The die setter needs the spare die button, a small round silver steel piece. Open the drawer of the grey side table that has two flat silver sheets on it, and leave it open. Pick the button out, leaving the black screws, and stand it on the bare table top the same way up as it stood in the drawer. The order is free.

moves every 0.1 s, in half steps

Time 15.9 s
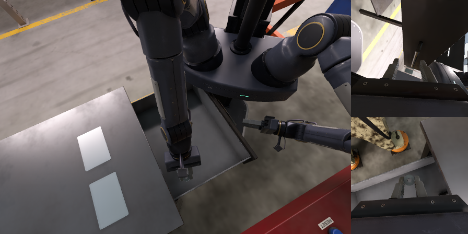C565 R502653260508586450401500484023e493533323 L570680321408522531473404487050e624597269

R496414500500512500500
R496436500500510500500
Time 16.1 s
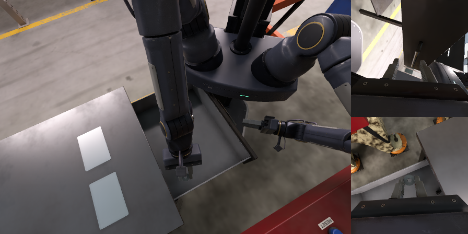C565 R502644260506586450401500488023e492528329 L570680321408522531473404487050e624597269

R497456501500506500500
R500478500500504500500 L499500502
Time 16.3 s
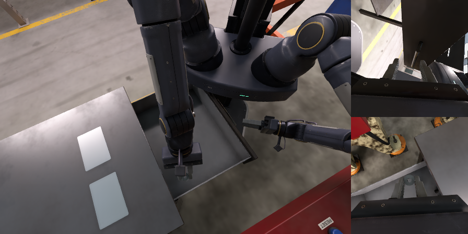C565 R501641260505587450401500490023e492525332 L570680321408522531473404487050e624597269

R499492502
hold
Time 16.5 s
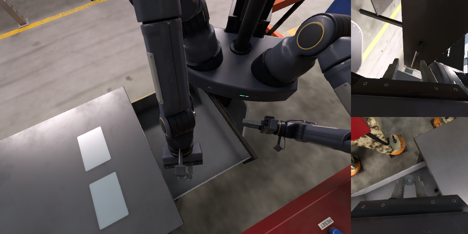C565 R501640260505587450400500490023e492524333 L570680321408522531473404487050e624597269

hold
R486496496
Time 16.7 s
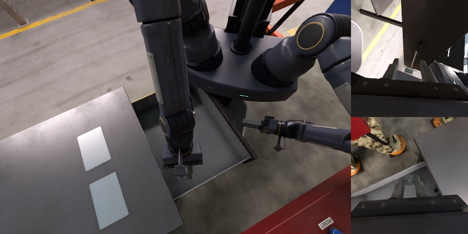C565 R501640260505587450400500490023e492524333 L570680321408522531473404487050e624597269

R470492489
R445488480
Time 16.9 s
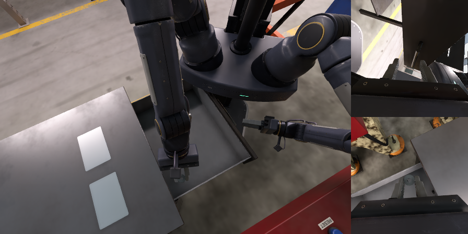C565 R497640258505587450400500490023e489525333 L570680321408522531473404487050e624597269

R427486472
R412490467
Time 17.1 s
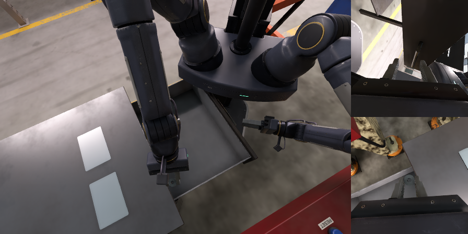C565 R489638255505587450400500490023e480527335 L570680321408522531473404487050e624597269

R401494462
R400500460
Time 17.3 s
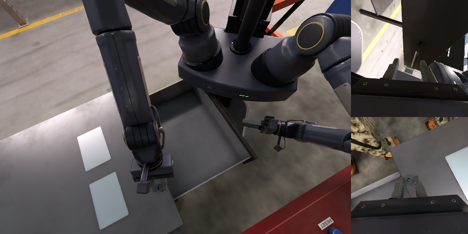C565 R478638251505587450400500490023e470532336 L570680321408522531473404487050e624597269

R407506463
R436526476
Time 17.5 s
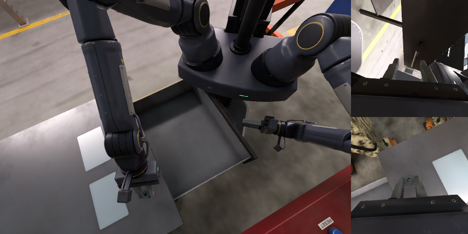C565 R469639247505587450400500490023e462538337 L570680321408522531473404487050e624597269

R464542486
R487542494
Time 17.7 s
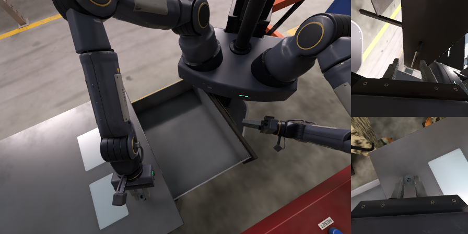C565 R466645245505587450400500490023e459543336 L570680321408522531473404487050e624597269

R496532500
R501514503
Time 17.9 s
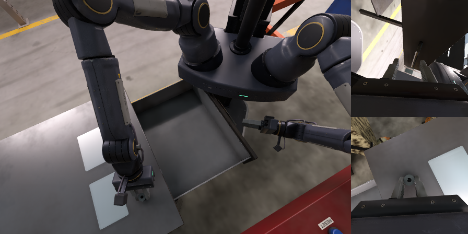C565 R466647245505586450400500490023e458545334 L570680321408522531473404487050e624597269

hold
R501500503
hold
R501500503500500500531
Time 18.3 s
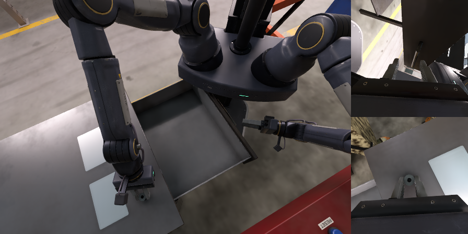C565 R466647245505586450400500490023e458545334 L570680321408522531473404487050e624597269

hold
hold
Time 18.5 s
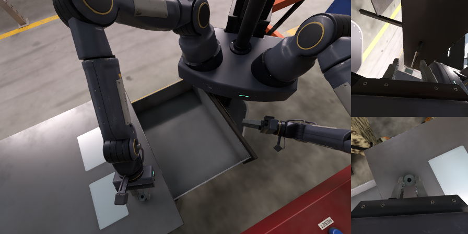C565 R466648246505587450400500490032e458545334 L570680321408522531473404487050e624597269

hold
hold
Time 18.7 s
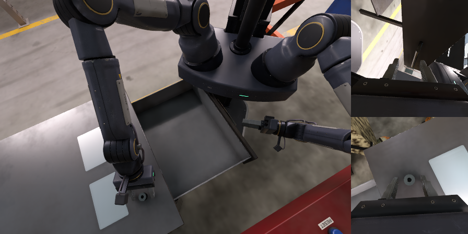C565 R466648246505587450400500490054e458545334 L570680321408522531473404487050e624597269

hold
R499496502500500500503
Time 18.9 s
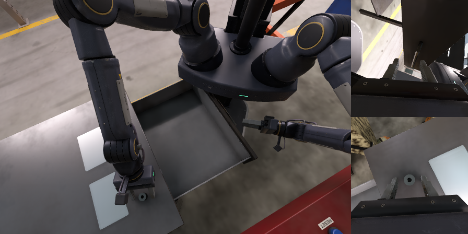C565 R466648246505587450400500490054e458545334 L570680321408522531473404487050e624597269

R499488502
R500474504500500500506
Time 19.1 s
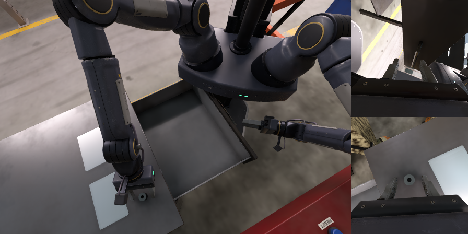C565 R466647246505587450400500490057e458545334 L570680321408522531473404487050e624597269

R500456509
R499440513500500500508
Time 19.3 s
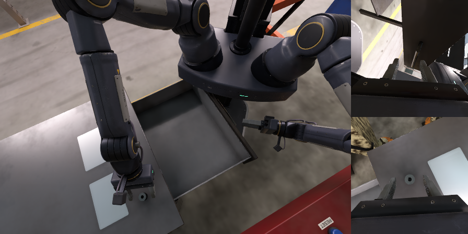C565 R466643246505587450400500490063e458542337 L570680321408522531473404487050e624597269

R497428521
R499422528500500500506
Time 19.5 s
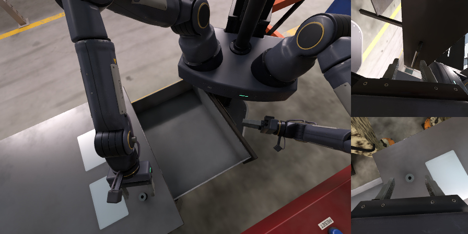C565 R465636248505587450400500490071e458539341 L570680321408522531473404487050e624597269

R497424531
R496434529
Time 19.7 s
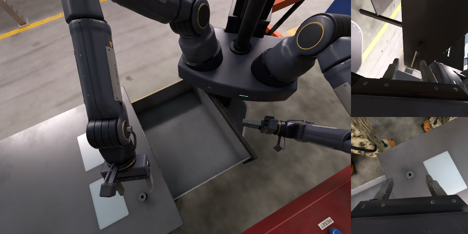C565 R465627251505587450400500490077e458534346 L570680321408522531473404487050e624597269

R499452522e493484534
R501468513e494492524
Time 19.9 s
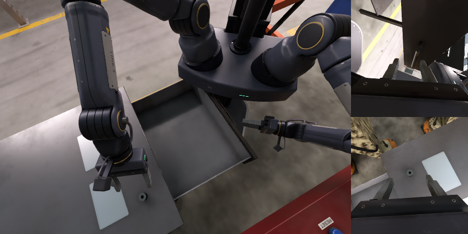C565 R465622254505587450400500490077e458532351 L570680321408522531473404487050e624597269

R499484506
R500494504500500500503
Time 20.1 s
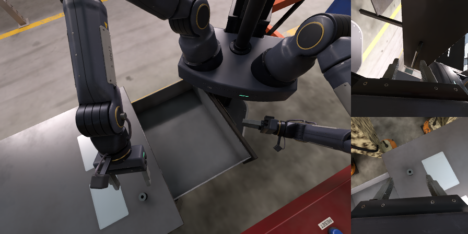C565 R465620254505587450400500490077e458531352 L570680321408522531473404487050e624597269

hold
hold
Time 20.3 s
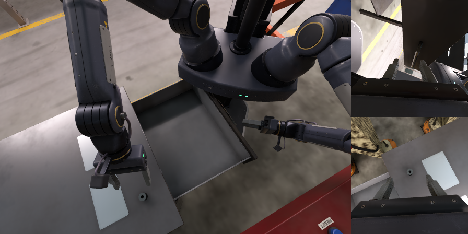C565 R465620254505587450400500490081e458531352 L570680321408522531473404487050e624597269

hold
hold
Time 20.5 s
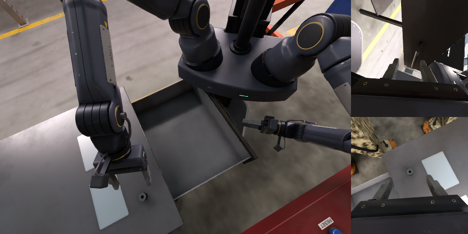C565 R465620254505587450400500491080e458531352 L570680321408522531473404487050e624597269

hold
hold
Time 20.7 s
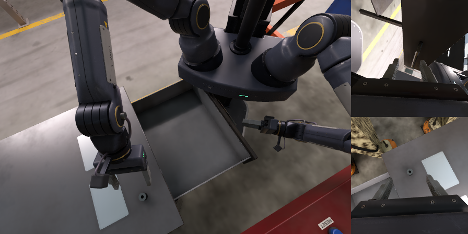C565 R465620254505587450400500491080e458531352 L570680321408522531473404487050e624597269

hold
hold
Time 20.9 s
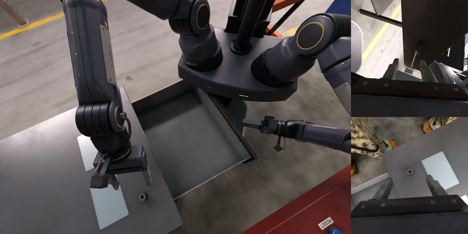C565 R465620254505587450400500490080e458531352 L570680321408522531473404487050e624597269

hold
hold
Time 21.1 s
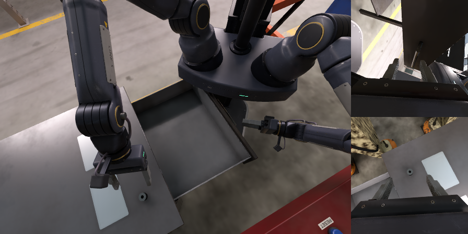C565 R465620254505587450400500490080e458531352 L570680321408522531473404487050e624597269

done
